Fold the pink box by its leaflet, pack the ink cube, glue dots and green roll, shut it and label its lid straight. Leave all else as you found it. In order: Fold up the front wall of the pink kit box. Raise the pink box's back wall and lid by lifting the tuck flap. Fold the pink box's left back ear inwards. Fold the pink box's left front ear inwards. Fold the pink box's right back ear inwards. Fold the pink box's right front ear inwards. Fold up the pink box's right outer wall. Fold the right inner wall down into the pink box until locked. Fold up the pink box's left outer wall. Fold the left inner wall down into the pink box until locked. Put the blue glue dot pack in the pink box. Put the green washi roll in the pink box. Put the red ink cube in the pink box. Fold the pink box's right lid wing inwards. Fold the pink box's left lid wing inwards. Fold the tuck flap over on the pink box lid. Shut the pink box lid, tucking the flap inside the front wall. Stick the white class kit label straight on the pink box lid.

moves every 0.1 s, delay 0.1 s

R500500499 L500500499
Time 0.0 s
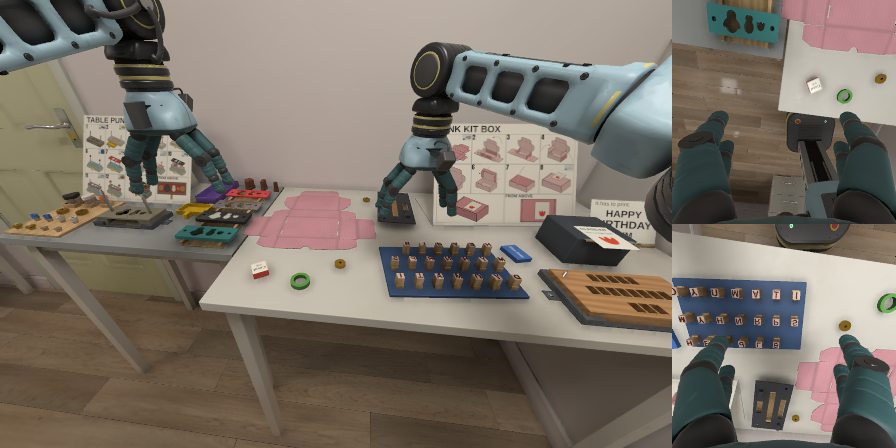C532 R541552353500600500400500498112t519434631i519566631m481566631r481434631e575513286 L438536344500600500600500503112t519566631i519434631m481434631r481566631e421508274 E499532

R500498499 L500498499
R500494499e499496501 L500494499e501496502
R500488499e499490501 L500488498e501490501
R501482498e500483501 L501482498e500483501
R501477498e499478501 L500477498e501478502
R501471498e498475501 L500471499e503475503
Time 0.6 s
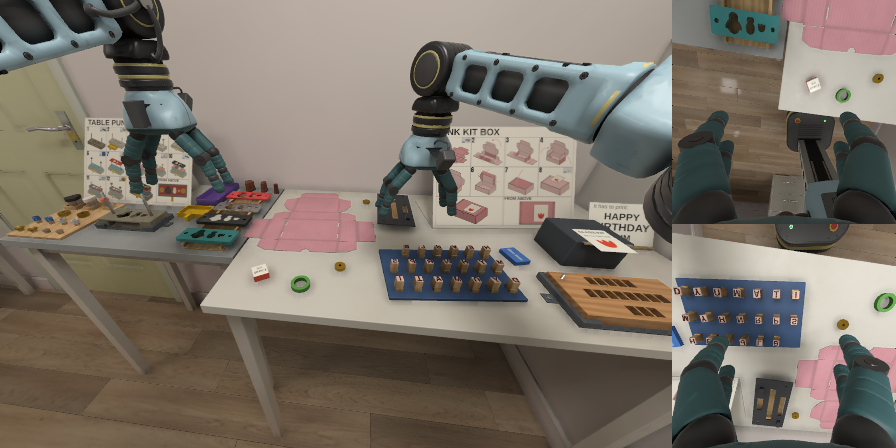C532 R541552353500600500400500498112t519434631i519566631m481566631r481434631e574513286 L438535344500600500600500503112t519566631i519434631m481434631r481566631e421508274 E499532

R500468499e496474502 L500468499e505474503
R500468499e496475502 L501468499e505474503
R500471499e497475502 L501470499e503475503
R500472499e498475502 L501472499e502474502
R500473499e499474501 L500473499e501474502
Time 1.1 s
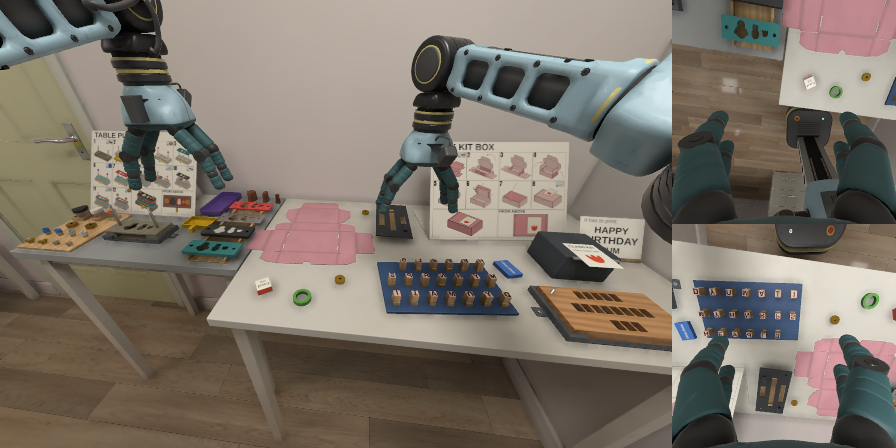C532 R541550353500600500400500498112t519434631i519566631m481566631r481434631e574513286 L438534344500600500600500503112t519566631i519434631m481434631r481566631e422508274 E499532

R500472498e498474501 L500473498e501473501
R500473498e499474501 L500474498e501474501
R500473498e499475501 L500473498e501475502
R500474499e499475502 L500474499e501475502
R501474499e499475502 L500473499e501475502
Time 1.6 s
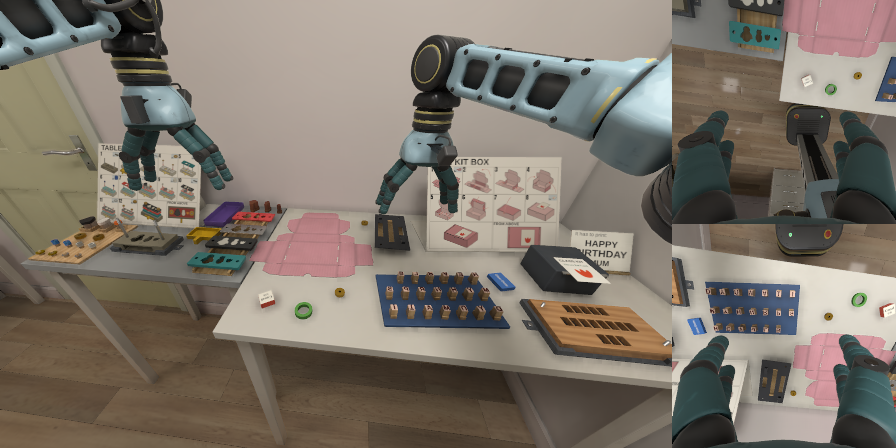C532 R541550353500600500400500498112t519434631i519566631m481566631r481434631e574513286 L438534344500600500600500503112t519566631i519434631m481434631r481566631e422508274 E499532

R501473499e498475501 L500473499e501474502
R501473499e498474501 L501472498e501475502
R500473498e498474501 L501473498e501474502
R500472498e498475502 L501473498e502474502
R500474498e499475502 L500474499e501475502
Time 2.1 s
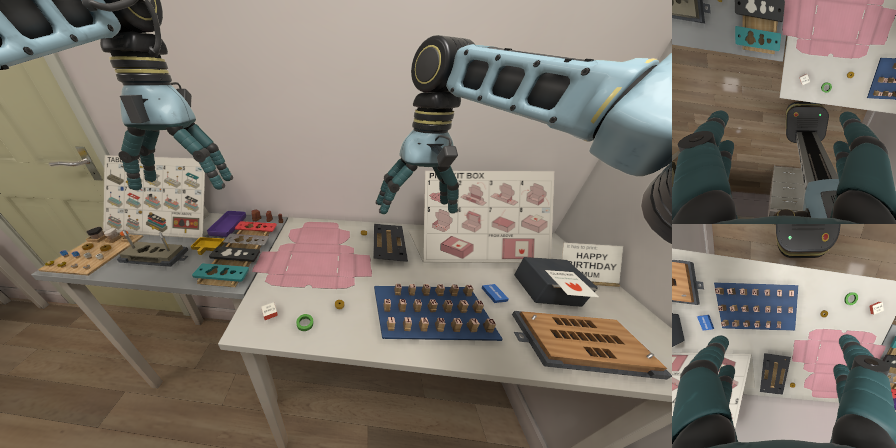C532 R541550353500600500400500497112t519434631i519566631m481566631r481434631e574513286 L438534344500600500600500503112t519566631i519434631m481434631r481566631e422508274 E499532

R501473499e499475502 L500473499e502475502
R500474499e499475502 L500473499e501475502
R500473499e498474502 L500473498e501474502
R500475498e499474501 L500475498e500474501
R500479498e501475501 L500479498e498475500
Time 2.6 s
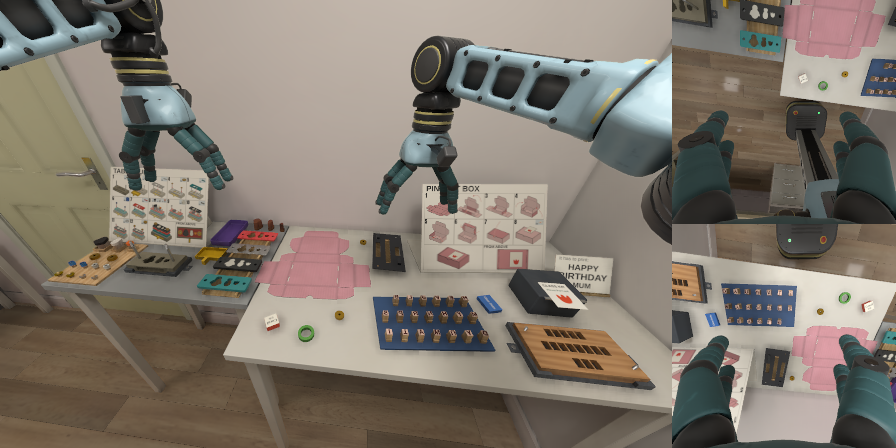C532 R541550353500600500400500498112t519434631i519566631m481566631r481434631e574513286 L438534344500600500600500503112t519566631i519434631m481434631r481566631e422508274 E499532

R501484498e501481501 L500485498e498481501
R501491499e500490502 L501491498e499489501
hold
hold
L500499499
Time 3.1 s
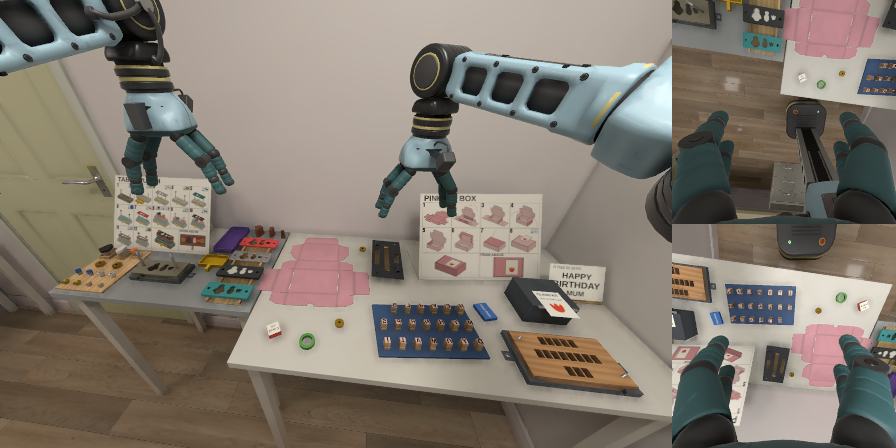C532 R541552353500600500400500497112t519434631i519566631m481566631r481434631e575513286 L438536344500600500600500503112t519566631i519434631m481434631r481566631e421508274 E499532

hold
hold
B501500500
B507500499
B515500497
B525499495
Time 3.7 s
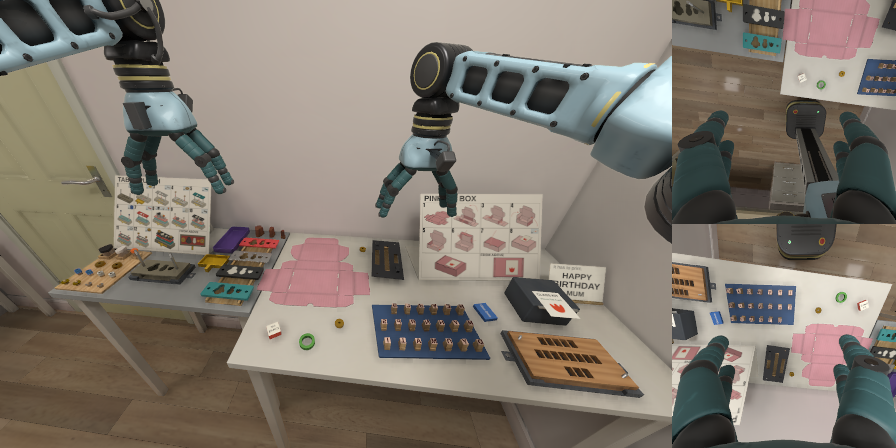C532 R541552353500600500400500498112t519434631i519566631m481566631r481434631e575514287 L438536344500600500600500503112t519566631i519434631m481434631r481566631e421508274 E499532

B533499493
B541499492
B547499491
B551498490
B553498489
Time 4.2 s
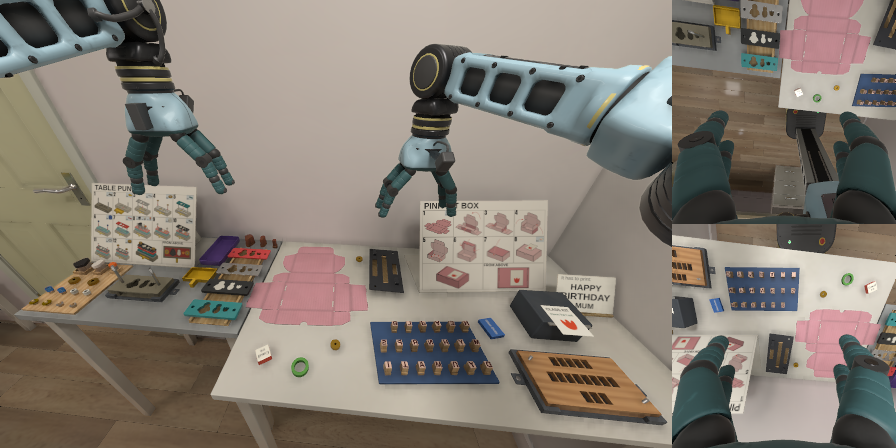C532 R541552354500600500400500498112t519434631i519566631m481566631r481434631e574514287 L438536344500600500600500503112t519566631i519434631m481434631r481566631e421508274 E499532

B554498489
B553498490
B551499490
B547499491
B541499492
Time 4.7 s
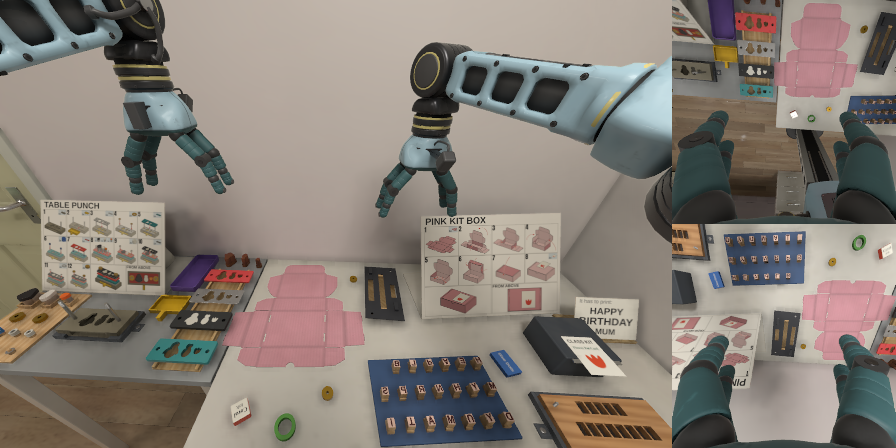C532 R541552353500600500400500497112t519434631i519566631m481566631r481434631e575513286 L438536344500600500600500503112t519566631i519434631m481434631r481566631e421508273 E499532

B533499493
B525499495
B516499497
hold
hold
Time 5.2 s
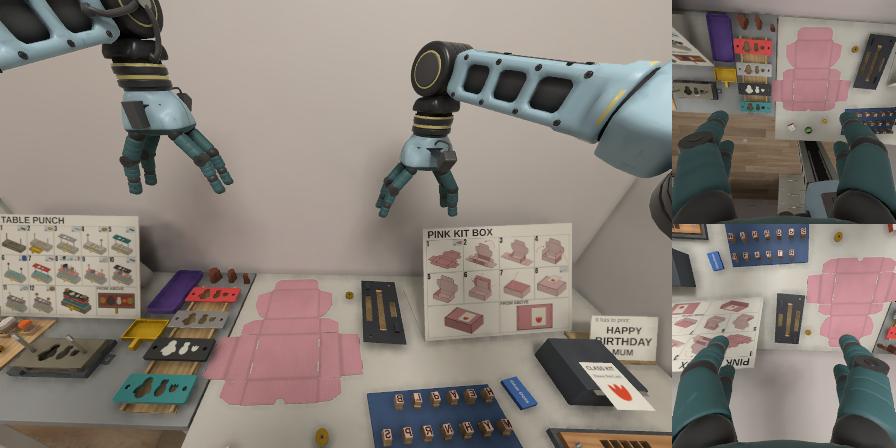C532 R541552353500600500400500497112t519434631i519566631m481566631r481434631e575513285 L438536343500600500600500503112t519566631i519434631m481434631r481566631e421507272 E499532

hold
hold
hold
hold
hold
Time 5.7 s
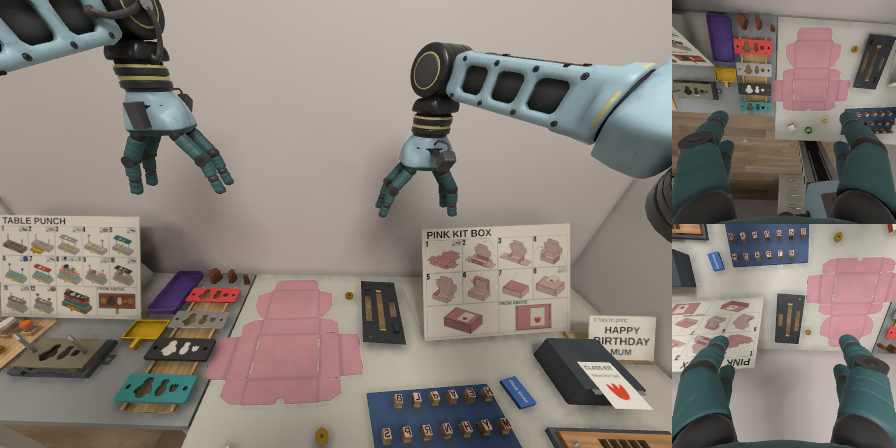C532 R541552353500600500400500498112t519434631i519566631m481566631r481434631e575514287 L438536344500600500600500503112t519566631i519434631m481434631r481566631e421508274 E499532

hold
hold
E500509
E502532
E503562
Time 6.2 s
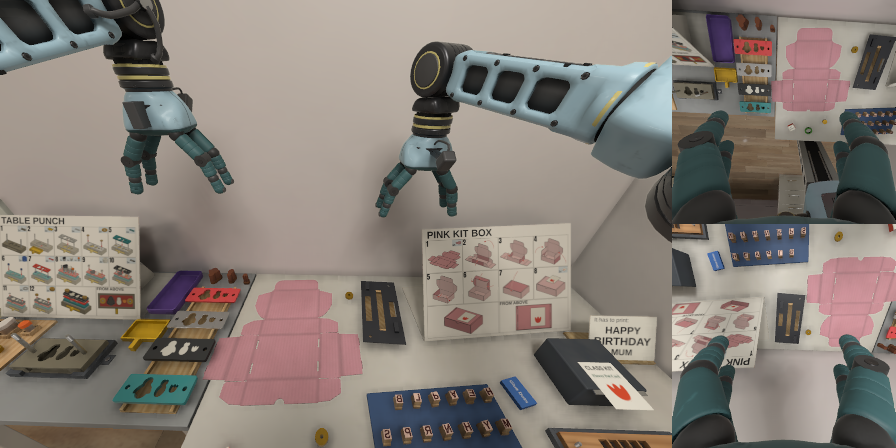C532 R541552353500600500400500498112t519434631i519566631m481566631r481434631e575513286 L438536344500600500600500503112t519566631i519434631m481434631r481566631e421508274 E499532

E504584
E504587
E503565
hold
hold
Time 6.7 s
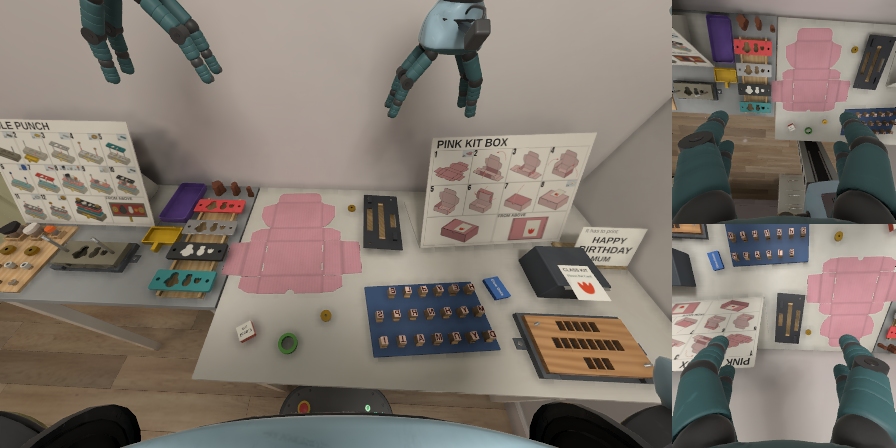C553 R543545356500600500400500499112t519434631i519566631m481566631r481434631e576507289 L440529349500600500600500501112t519566631i519434631m481434631r481566631e422501279 E500553

hold
hold
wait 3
L501501499
L505507502501501497500
L511515506501503494500
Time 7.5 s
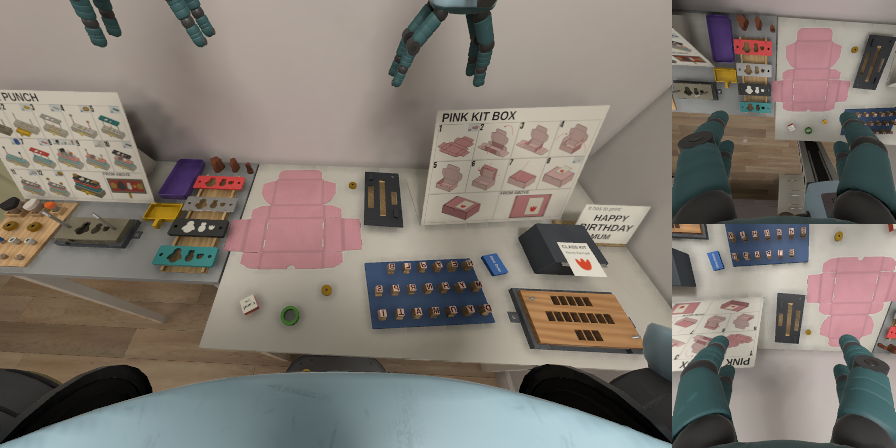C556 R544544357500600500400500500112t519434631i519566631m481566631r481434631e576506289 L440528350500600500600500500112t519566631i519434631m481434631r481566631e422500280 E500556

L519526511502505489500e493509507
R500500499 L528536515503506483500e490512508
L538545517504506477500e486516509
L547550516504505472500e482520509
L555553513504502467500e478524510
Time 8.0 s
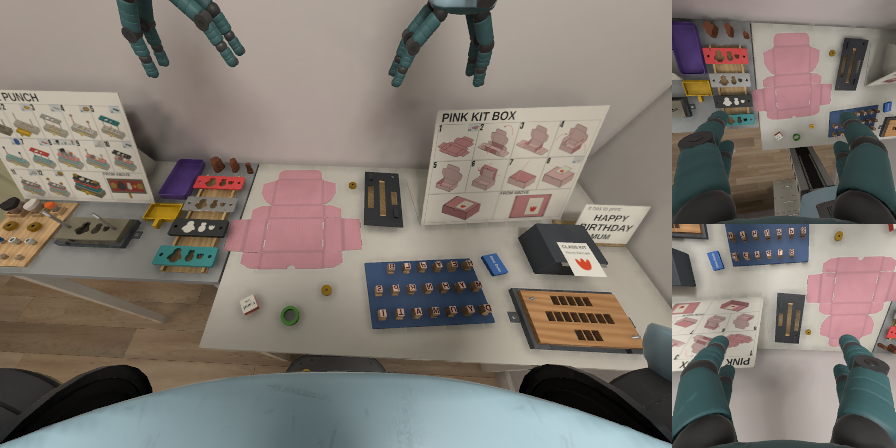C556 R544544357500600500400500500112t519434631i519566631m481566631r481434631e576506289 L449540355517598502598483494112t519566631i519434631m481434631r481566631e418504282 E500556

L561552510504498462500e474528509
L564549506502492457500e471532507
L562544503500485455500e470535505
L555539501497477454500e469538502
L544537501493469456500e468540498
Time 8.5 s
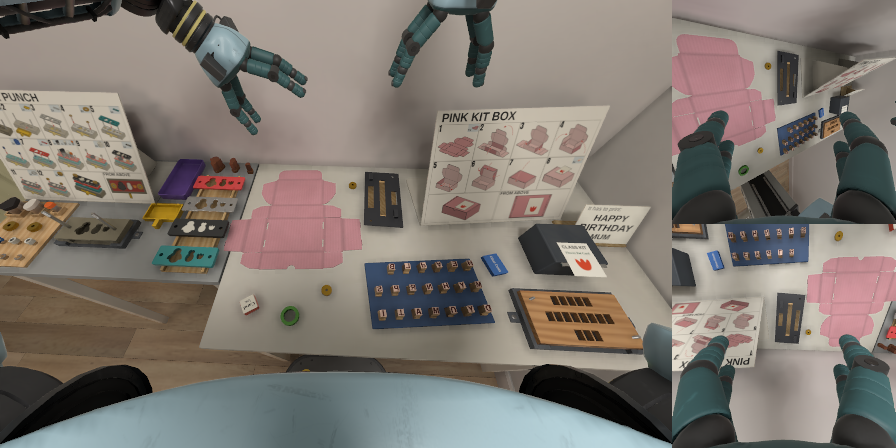C556 R544544357500600500400500500112t519434631i519566631m481566631r481434631e576506289 L476561360565575508576435496112t519566631i519434631m481434631r481566631e408515286 E500556

L529537501489461461500e468541495
L514539501485455467500e471539493
L500538502482452475500
L490536503480451484500
L483534502479451493500e493514498
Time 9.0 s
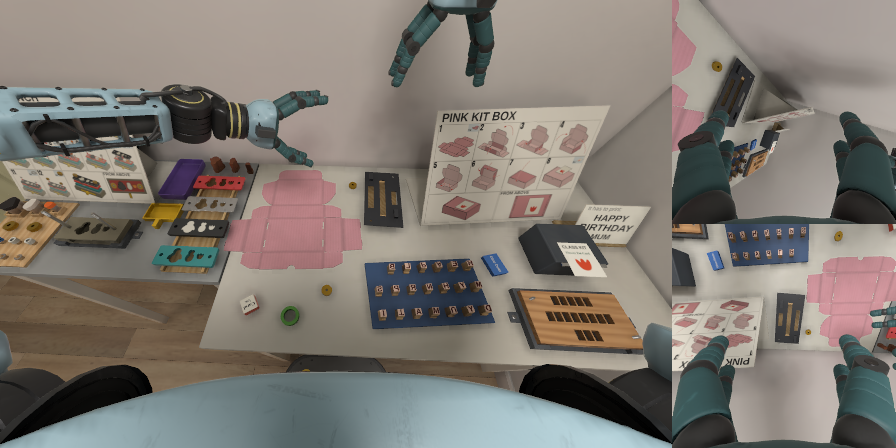C556 R544544357500600500400500500112t519434631i519566631m481566631r481434631e576506289 L489576362582537543522409536112t519566631i519434631m481434631r481566631e396530284 E500556

L478534496479453501500e499505501
L471539485477456509500e503502504
L466542472475461514500e504499504
L462542459474466519500e506497505
L460539449475471522500e506497505
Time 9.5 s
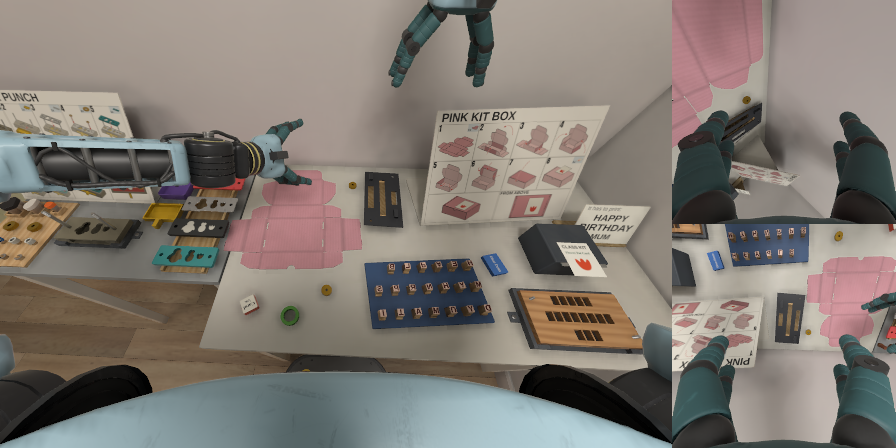C556 R544544357500600500400500500112t519434631i519566631m481566631r481434631e576506289 L477592361541555572486425565112t519566631i519434631m481434631r481566631e394534283 E500556

L460532444476476524500e506497505
L462525443478480523500e506499505
L465518445480484522500e504498504
L470512451483488520500e506499505
L475507459486491517500e505497504
